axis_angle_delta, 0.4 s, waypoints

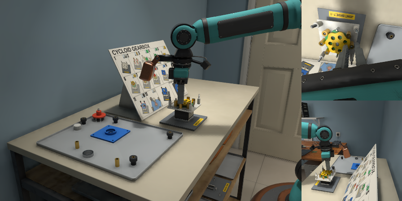R 497 340 100, 0 0 -100, -51 86 0, 16. Base. Camera -6 1088 399, 62 -72 -32, -76 -65 0

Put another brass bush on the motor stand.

position: -0.7 6.0 4.1; rotation: -0.01 0.01 1.00 5.3
